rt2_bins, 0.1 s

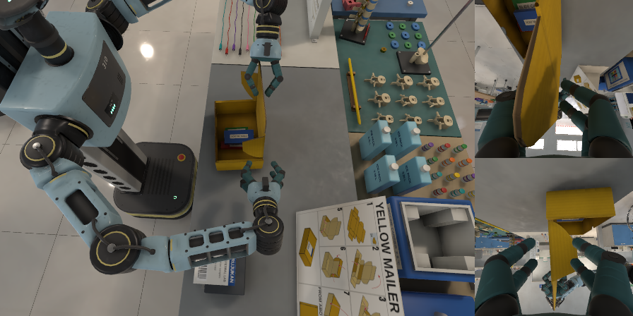R 564 -186 159, -4 87 -50, -100 -4 1, 53, tips 19 -35 131, 19 35 131, -19 35 131, -19 -34 131. L 554 16 259, -3 -71 -71, 100 0 -4, 20, tips 19 18 131, 19 -18 131, -19 -18 131, -19 17 130. Base. Camera 514 -439 825, -3 39 -92, 100 6 -1

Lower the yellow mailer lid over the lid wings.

0 128 128 128 128 128 128 134 128 128 128 128 128 128 128 128 128 128 128 128 128 128 128 128 128 128 201 128 128 128 128 128 128 128 128 128 128 128 128 128 128 128
